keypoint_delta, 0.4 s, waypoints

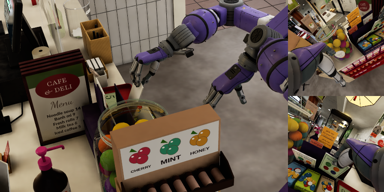R -82 902 1298, -41 85 -33, -81 -50 -29, 0, tips 16 38 124, 21 53 126, 4 53 125, -12 50 122. L 171 814 1033, 0 100 0, 94 0 33, 96, tips 15 12 123, 21 -106 124, 4 -106 125, -13 -107 122. Camera 1123, -4 59 80, 100 7 0

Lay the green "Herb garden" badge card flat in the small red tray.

R504481502499500499499500499t501511496i500493497m500499499r500499499 L500500500
